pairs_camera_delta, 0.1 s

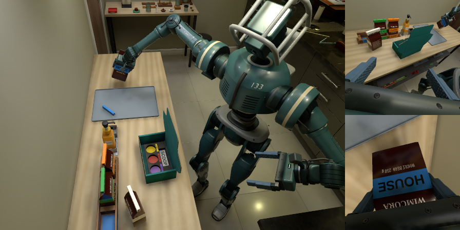R -338 -311 1490, -47 24 85, -88 -23 -42, 95. L 276 177 749, -79 5 61, 45 -62 64, 110. Base. Camera 997, 5 -70 -72

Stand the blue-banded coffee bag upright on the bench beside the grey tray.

R: position x=+3 y=-3 z=+5 rotation rx=+7.6 ry=+0.4 rz=-5.5 grip=-4 | L: position x=+0 y=+0 z=+0 | base forward=+0 left=+0 turn_left=+0.0
